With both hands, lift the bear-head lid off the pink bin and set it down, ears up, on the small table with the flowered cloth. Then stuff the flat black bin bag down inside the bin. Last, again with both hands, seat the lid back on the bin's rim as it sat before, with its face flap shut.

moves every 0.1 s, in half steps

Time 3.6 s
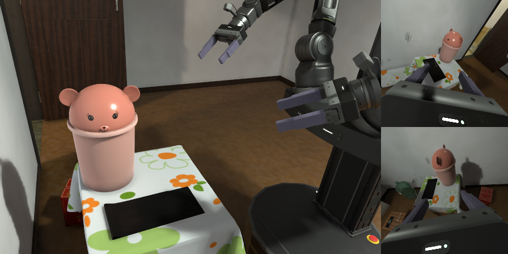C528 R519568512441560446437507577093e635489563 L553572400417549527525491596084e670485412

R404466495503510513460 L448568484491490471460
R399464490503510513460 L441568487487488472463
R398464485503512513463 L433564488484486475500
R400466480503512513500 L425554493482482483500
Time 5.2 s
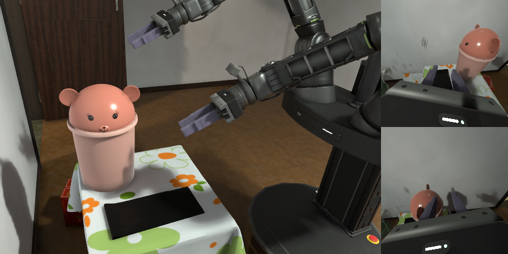C528 R453554487418546467459491591042e584491541 L498590418415548480485515598042e618511392

R434504429496512501500 L446480579498492531500
R440512422496510499500 L451480582500494531500
R449520420497510497500 L454478587502496532500
R455528420497508495500 L458480588502496532500
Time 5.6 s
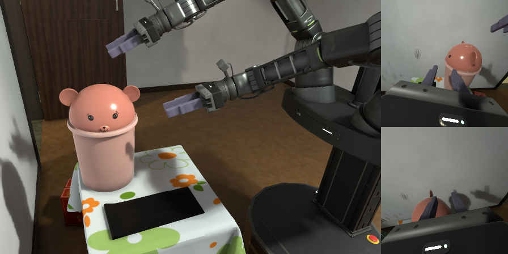C528 R440558470416548472465494594042e570500530 L486586437407527476478510597042e602523399

R464536418498508493500 L460484589502494530500
R474542421496508493500 L460486587504494530500
R484540427496506493500 L465490578504496526500
R491536442498504493500 L471494563503496519500
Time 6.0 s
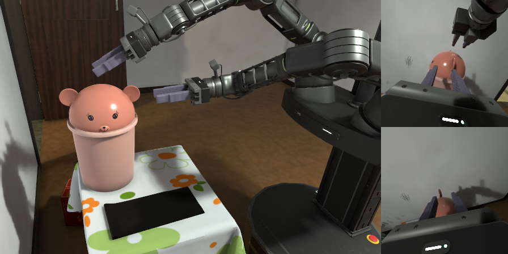C528 R434568453419553475470498595042e559512518 L477584455404509472472503596042e589535414

R495526457498502493500 L480496544502498515500
R498518470 L488498528502498509500
R502508486 L496498514501500504500
R503500495500500500500
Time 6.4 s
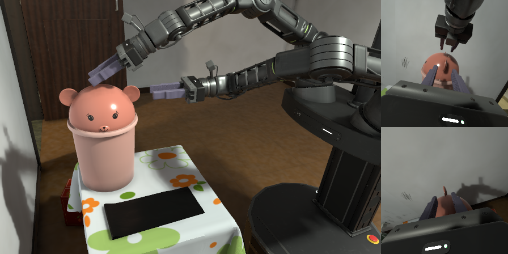C528 R433572448420554475471500596042e556518513 L475584460404504471471500596042e586541421

L502498499
hold
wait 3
R504496499 L502496499
hold
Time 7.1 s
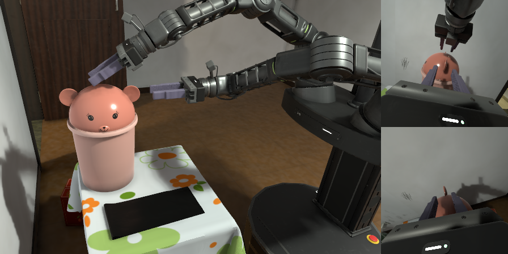C528 R433571448420555475471500596042e556518513 L475583460404504471471500596042e586541421

R504496499
L502496501
hold
R502498499500500500496 L500498500500500500496
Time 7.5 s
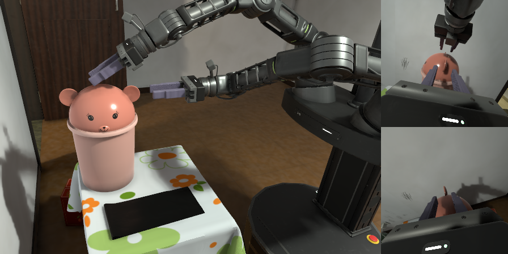C528 R434571448420555475471500596042e556518513 L475583460404504471471500596042e586540421

R497502497 L491498496
R488508497 L479498492
R479516494 L461500490500498500500
R471520492 L448502486
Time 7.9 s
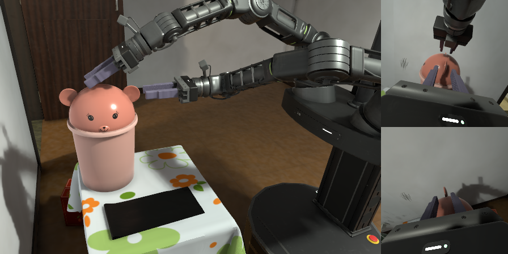C528 R430574447420555475471500596038e554523511 L468583459405504470470500595038e585542423

R471520492 L448500484
R477516492 L458498487
R485510494 L473498491
R492504498 L485498494
